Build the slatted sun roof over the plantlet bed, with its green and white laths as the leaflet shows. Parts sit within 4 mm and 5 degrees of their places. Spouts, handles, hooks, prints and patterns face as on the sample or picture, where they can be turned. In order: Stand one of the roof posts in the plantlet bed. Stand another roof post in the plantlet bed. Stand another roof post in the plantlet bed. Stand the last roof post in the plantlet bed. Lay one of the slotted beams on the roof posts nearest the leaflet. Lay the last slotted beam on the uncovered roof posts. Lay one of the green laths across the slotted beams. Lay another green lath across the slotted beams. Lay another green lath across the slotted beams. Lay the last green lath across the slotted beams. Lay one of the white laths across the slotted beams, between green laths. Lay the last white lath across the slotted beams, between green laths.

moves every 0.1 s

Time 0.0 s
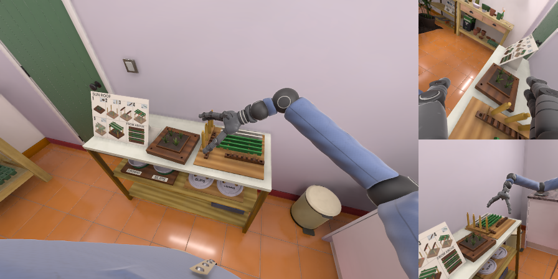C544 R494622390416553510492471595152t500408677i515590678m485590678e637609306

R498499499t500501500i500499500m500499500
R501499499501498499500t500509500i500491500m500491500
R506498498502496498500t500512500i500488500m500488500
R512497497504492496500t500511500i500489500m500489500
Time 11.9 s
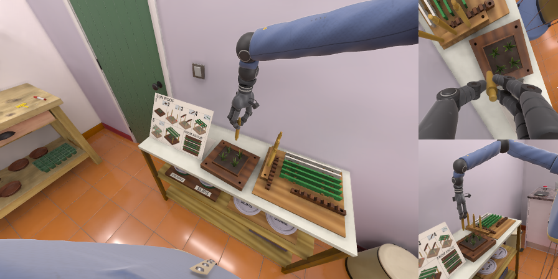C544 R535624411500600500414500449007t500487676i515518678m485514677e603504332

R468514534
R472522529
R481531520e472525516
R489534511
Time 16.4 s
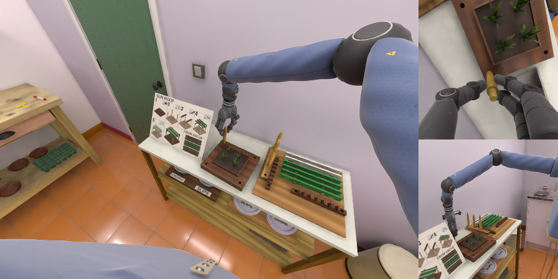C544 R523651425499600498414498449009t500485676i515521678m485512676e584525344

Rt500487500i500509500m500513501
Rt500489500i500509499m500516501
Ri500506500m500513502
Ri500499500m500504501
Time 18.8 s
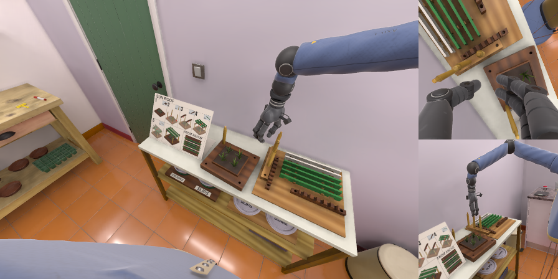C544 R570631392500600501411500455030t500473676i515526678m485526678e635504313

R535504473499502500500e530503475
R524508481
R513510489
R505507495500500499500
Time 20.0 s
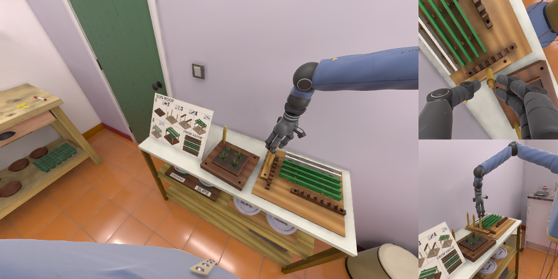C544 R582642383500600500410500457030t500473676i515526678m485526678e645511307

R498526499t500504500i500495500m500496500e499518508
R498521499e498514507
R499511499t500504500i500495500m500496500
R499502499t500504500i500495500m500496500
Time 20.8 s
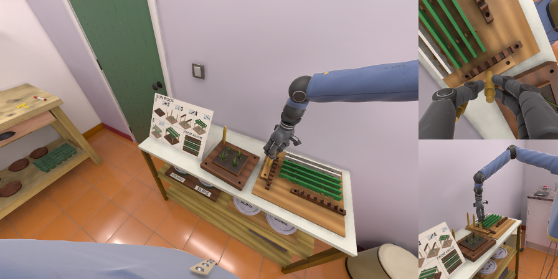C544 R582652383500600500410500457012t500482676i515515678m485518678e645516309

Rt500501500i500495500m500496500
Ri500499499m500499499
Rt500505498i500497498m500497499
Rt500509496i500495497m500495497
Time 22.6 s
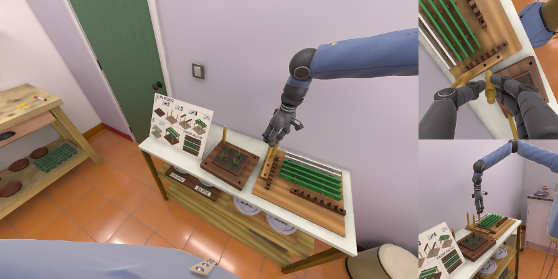C544 R573628384500600501410501457007t500484675i515512677m485516678e641503307

R450479501
R446488501e469495523
R445493501e468496523
R444493501501500500500
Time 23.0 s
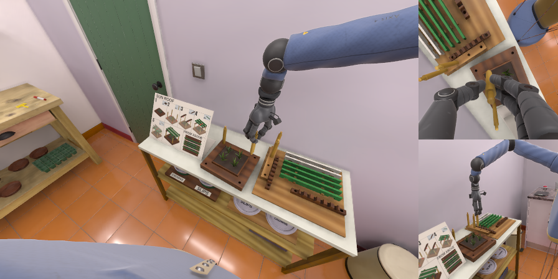C544 R553624384500600501410501457007t500484675i515512677m485516678e628499315

R445493500
R444493500
R444494501500500500500e462499522
R445494501i500496499m500492497e461498520
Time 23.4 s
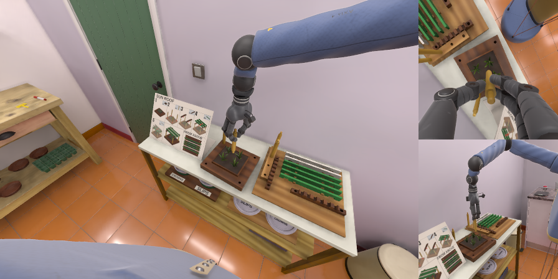C544 R526621384501600501410501457007t500484675i515512677m485516678e612499325

R445494500e462500518
R445496500501500500500
R447501501
R454516501
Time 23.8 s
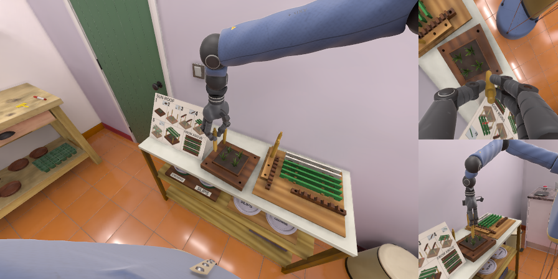C544 R506620385501600502410502457007t500484675i515512677m485516678e595499333

R463532500
R478541500e482527515
R491543499
R498532499
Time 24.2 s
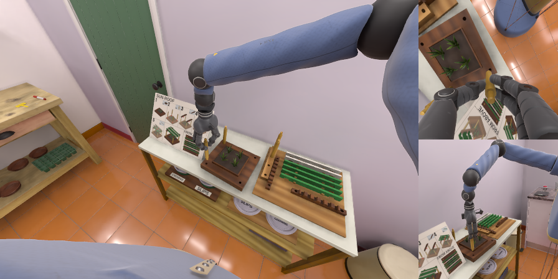C544 R495639385501600502410502457007t500484675i515512677m485516678e585510340

R500518499
R500508498
hold
hold
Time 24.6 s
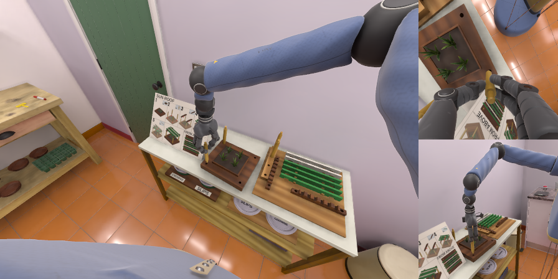C544 R495642385501600502410502457007t500484675i515512677m485516678e585514341

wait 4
R500499499
hold
hold
hold
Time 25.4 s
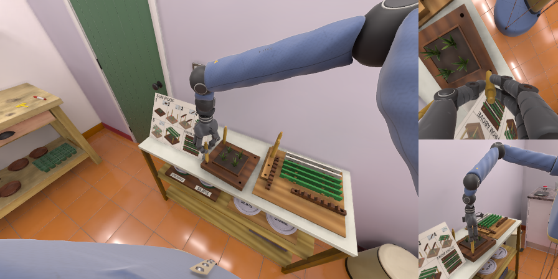C544 R496642385501600502410502457007t500484675i515512677m485516678e585514341

R500502499500500502500
R500505499500500504500
R500507499
R500508499500500501500
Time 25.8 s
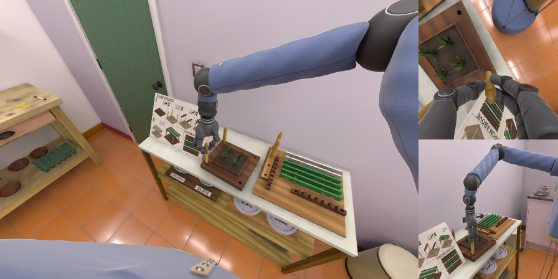C544 R496645385497600502410498457007t500484675i515512677m485516678e588517341

R499508499
R499507499
hold
hold
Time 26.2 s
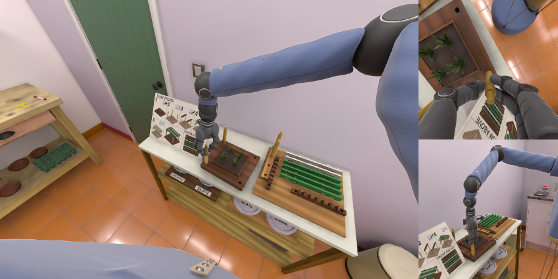C544 R496648385497600502410498457007t500484675i515512677m485516678e589519341

R499501500
hold
R499501499
hold
Rt500510496i500495498m500489495
R499505499t500518492i500488495m500483492
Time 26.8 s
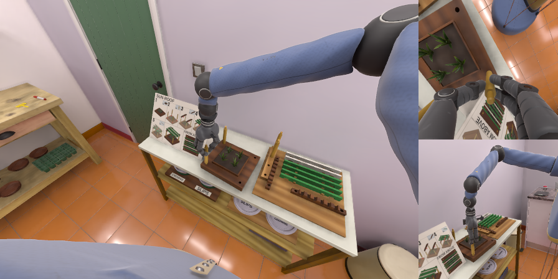C544 R496648385497600502410498457007t500484675i515511677m485516677e589519341

R499509499t500524488i500483493m500478490
R499511499500500499500
R499511499i500486494
R499508499m500478490
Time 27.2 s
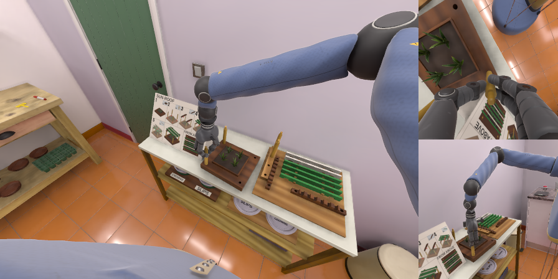C544 R496651385498600502410499457003t500486675i515508676m485515677e588521342

R499504499i500488495
hold
hold
R499502500e496500501
R499501500
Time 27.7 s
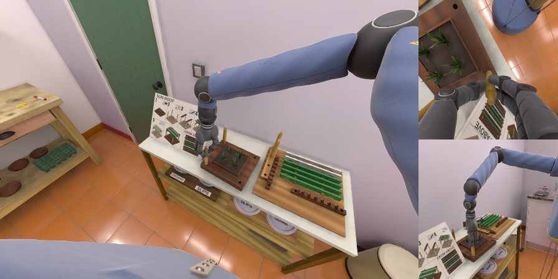C544 R495651385498600502410499457003t500486675i515508676m485515677e587521342

R499501499
R500500499t500517492i500491496m500483493
R500500499t500506498i500497499m500494498
Rt500499500i500501500m500501500
R499500499t500498500i500502500m500502500
Rt500497500i500503500m500503500
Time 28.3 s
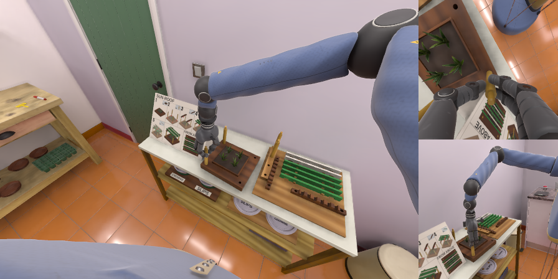C544 R496651385498600502410499457007t500484675i515509676m485518677e587520342

Rt500496500i500505500m500503500
Rt500489501i500517501m500508500
Rt500492501i500520501m500510500
Rt500494501i500514501m500506500
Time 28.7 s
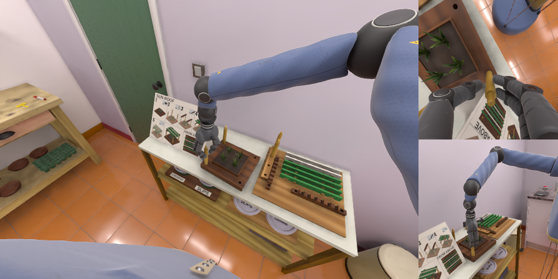C544 R496651385498600502410499457025t500475676i515522677m485525677e587521342

Ri500505501m500501501
Ri500499501
Rt500499500
R499496499
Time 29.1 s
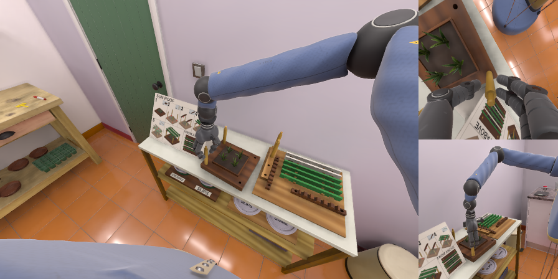C544 R496651385498600502410499457030t500474676i515526678m485526678e587521342

R499488499
R499480499
R500472499
R501465500
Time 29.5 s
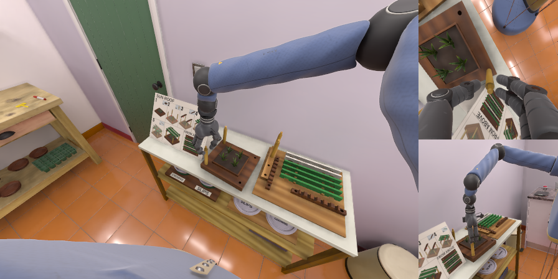C544 R496641385498600502410499457030t500473676i515526678m485526678e588516340

R506462500e506475491
R514463501
R529472504500499499500
R543484506
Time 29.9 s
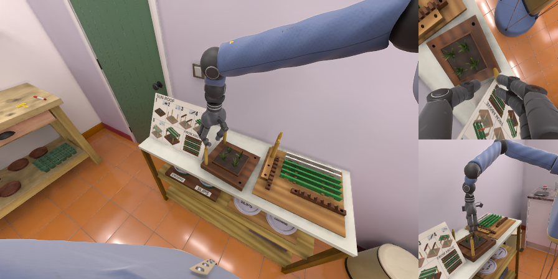C544 R506628386498600503410500456030t500473676i515526678m485526678e595505336

R549494506499499500500
R550499506499499500500e533497485
R549501506499498499500
R548500506
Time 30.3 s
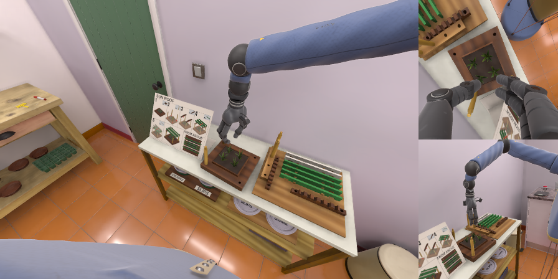C544 R528628389498600501411499454030t500473676i515526678m485526678e609503329

R548500507500499499500
R550501507500499499500
R549501506e526499484
R550501507500499499500e524498484
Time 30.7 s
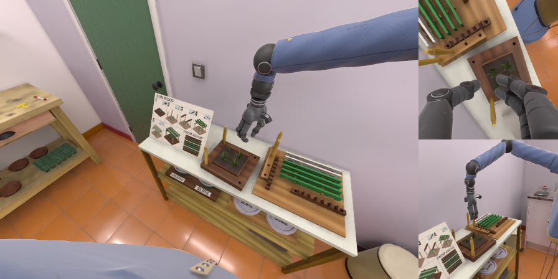C544 R550629392499600501412499453030t500473676i515526678m485526678e622503321

R549500507500498499500e523500485
R549501507e522501485
R549501506500499499500
R549501506500499499500
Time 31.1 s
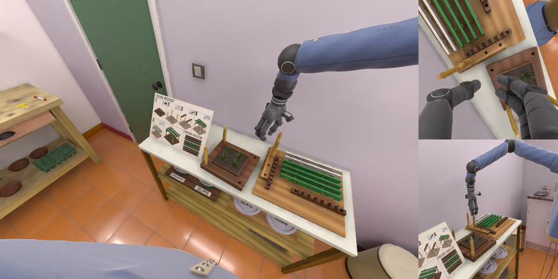C544 R572630396499600501413500451030t500473676i515526678m485526678e632503314

R547503507500499499500
R545507506500499499500
R532510504500499499500
R517511502
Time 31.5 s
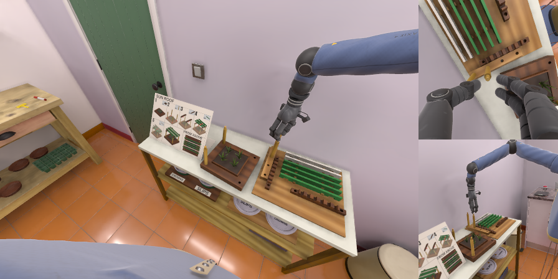C544 R589634398499600500414500450030t500473676i515526678m485526678e639505309

R505507501
R500502500e497501503
hold
hold
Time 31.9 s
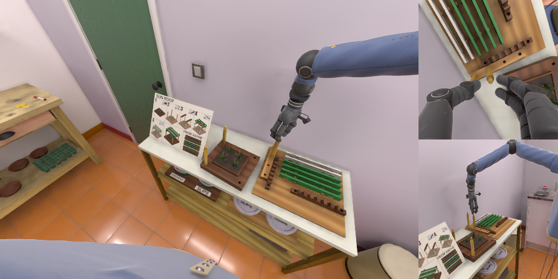C544 R591635398500600500414500450030t500473676i515526678m485526678e639505310

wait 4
R498498500
hold
hold
R498499499
hold
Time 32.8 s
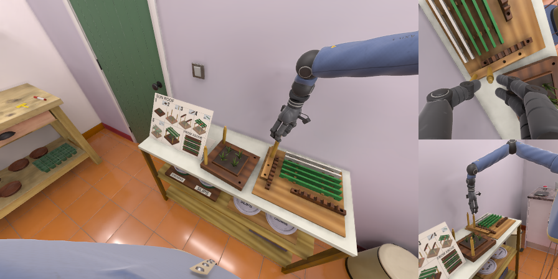C544 R590635398500600501414500450030t500473676i515526678m485526678e639506310

R498500500
R498507500
R499516499
R499524499
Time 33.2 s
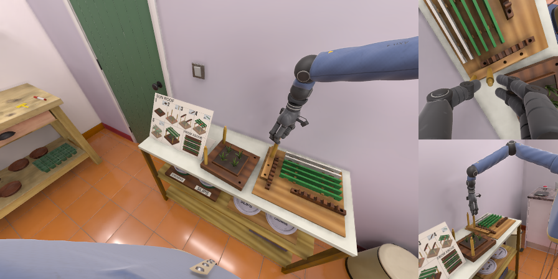C544 R591640398500600500414500450030t500473676i515526678m485526678e639508311

R499528499t500503501i500496500m500495500
R498527499t500504501i500495500m500494500
R498520500t500504500i500495500
R498511499500499500500t500506500i500495500m500494500
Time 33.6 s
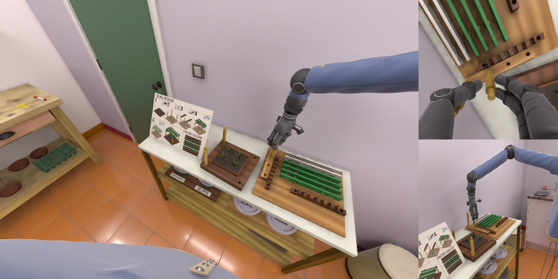C544 R590651398500600500414500449022t500477677i515521678m485521678e640516313

Rt500506500i500495500m500494500
Ri500495500m500494500
Rt500506500i500495500m500494500
Rt500506500i500495500m500494500
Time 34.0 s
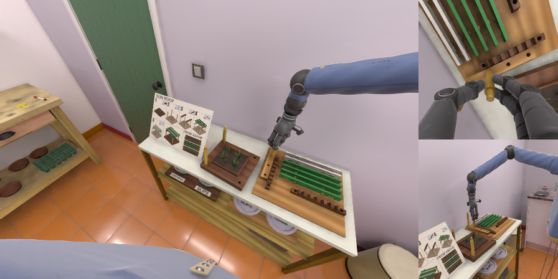C544 R590651398500600500414500449010t500483677i515516679m485515679e640516313

Rt500501499i500499499m500499499
Rt500504498i500496498m500496498
Rt500508496i500494497m500494497
Rt500511496i500492497m500492497
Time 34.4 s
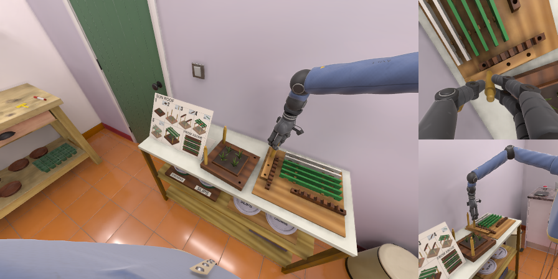C544 R590651398500600500414500449008t500484677i515515678m485514678e640517313

Rt500510496
R499497500m500492497
R499490500e497495501
R497482499e497489499
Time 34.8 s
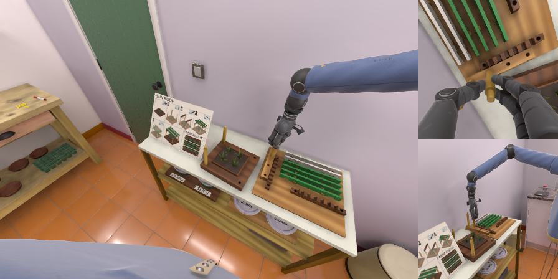C544 R590649398500600500414500449007t500485676i515515678m485514678e639515313

R491474498
R482472497
R467477497
R454487495
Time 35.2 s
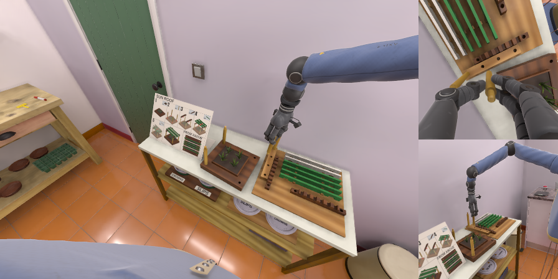C544 R583640398500600501414500449007t500485676i515515678m485514678e637509313

R451496495e478499517
R456502495500500499500
R472507497
R488510498
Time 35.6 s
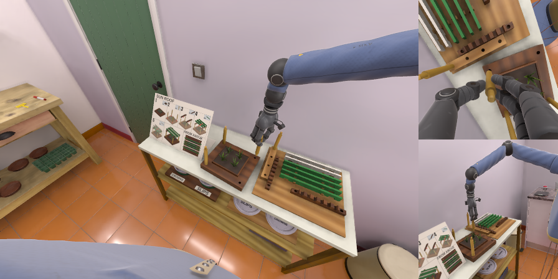C544 R566641396501600501414501449007t500485676i515515678m485514678e629509319

R498507499
R500502499500500501500
hold
hold
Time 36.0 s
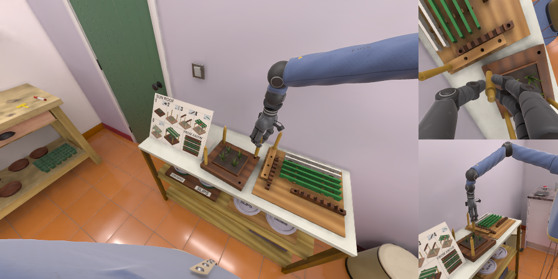C544 R565643395500600500414500449007t500485676i515515678m485514678e629511320

R498502499500500501500
R500505499500500502500
R501507499500501502500
R500508499
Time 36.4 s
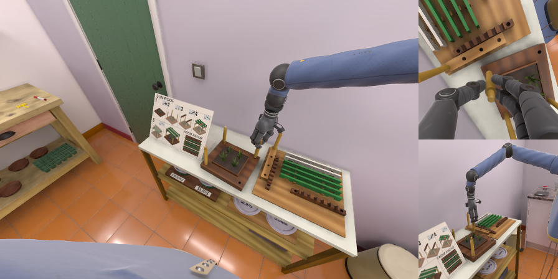C544 R565646395498600500414498450007t500485676i515515678m485514678e631513319

R499508500
R498506500
R498504499
hold
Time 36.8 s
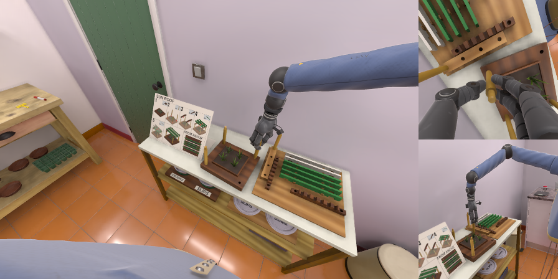C544 R565648395498600500414498450007t500485676i515515678m485514678e631515320

hold
R499506500t500511496i500491497m500489496
R499511500t500519491i500485494m500483493
R498513499t500525487i500480491m500478490
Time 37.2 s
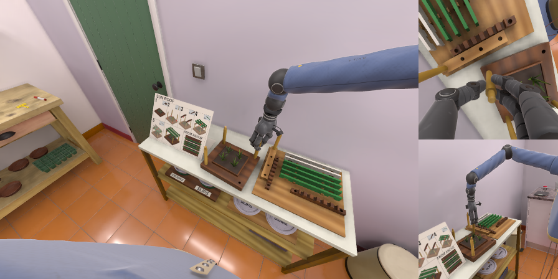C544 R566650396498600500414498450005t500486676i515514677m485513678e631517321

R498512499
R499509499500499500500
Ri500480492
R499505498500500500500m500481491
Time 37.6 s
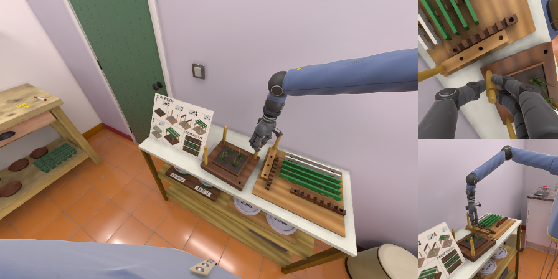C544 R566652396497600500414498449004t500487675i515514677m485512677e631518321

hold
hold
R499502498
R500500498
hold
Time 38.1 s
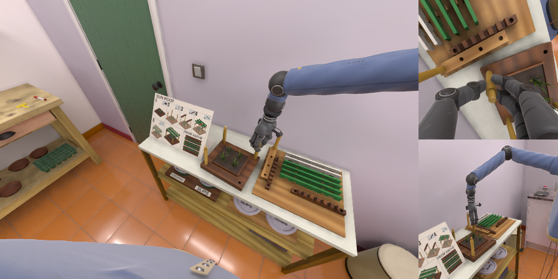C544 R566652395497600500414498449004t500487675i515514677m485512677e632518321

R499499499t500519491i500485494m500485494
Rt500506497i500495498m500495498
Rt500499500i500501500m500501500
Rt500498500i500502500m500502500
Rt500497500i500503500m500503500
Rt500496500i500504500m500504500
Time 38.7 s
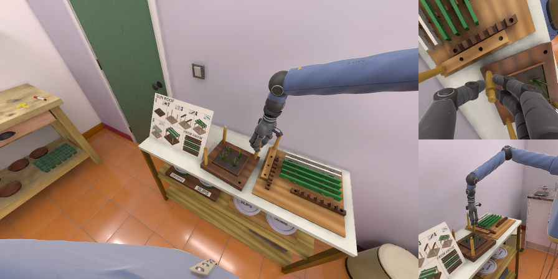C544 R566652395497600500414498449011t500483676i515517677m485515678e632518320

R499499499t500489500i500510500m500512500
Rt500491501i500511501m500514500
Ri500506501m500510500
Rm500503500
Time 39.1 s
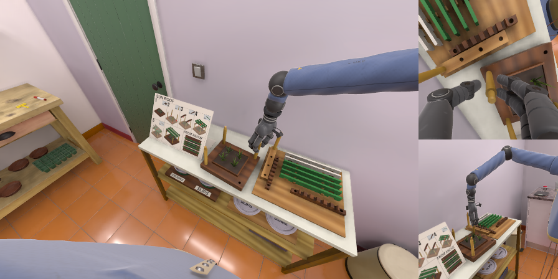C544 R566652395497600500414498449030t500474676i515526678m485527678e632518320

Ri500499500
hold
R498496500
R498489500e498493499
R499482499
R499473499
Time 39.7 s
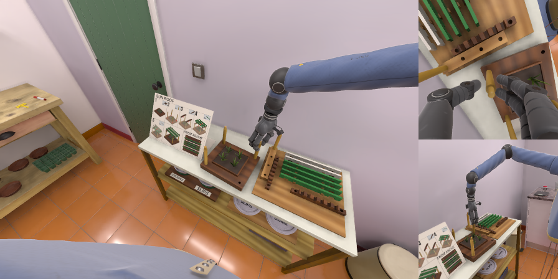C544 R566647395497600500414498449030t500474676i515526678m485526678e631514319

R500468500
R506469504500502500500
R514474507500504499500
R526480514501506498500e503491494
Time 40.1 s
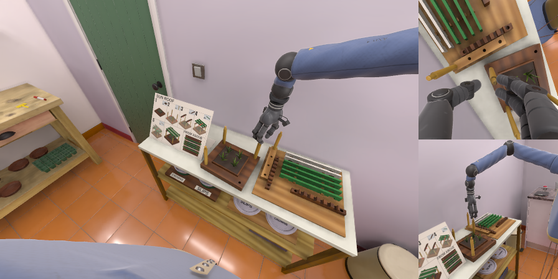C544 R569635397498600501412499452030t500474676i515526678m485526678e633508316

R535488519502508498500e504496495
R540493522502509498500e506500495
R541495522502509498500e506504497
R539498521503509498500e505506499
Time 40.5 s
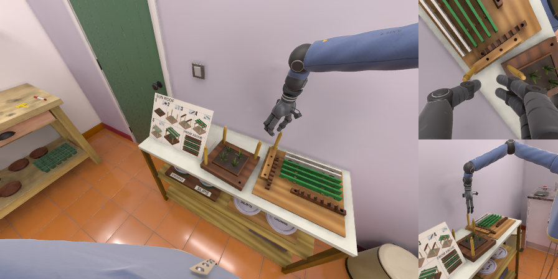C544 R586631406500600504407502464030t500474676i515526678m485526678e635506313

R535502519503509497500
R524506513502506498500
R514508507501503499500
R505506503501502499500
